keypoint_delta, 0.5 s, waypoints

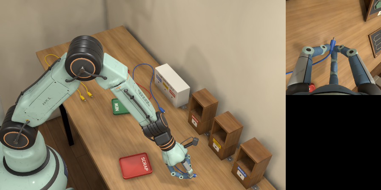R 161 1086 672, 50 82 -28, -39 -8 -92, 5, tips 0 -17 145, 6 4 146, -4 5 142. Base. Camera 1155, 0 71 71, 100 1 0

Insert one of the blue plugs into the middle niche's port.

R564512448509504567523493504t500531479i463477460m529481469 B500500500
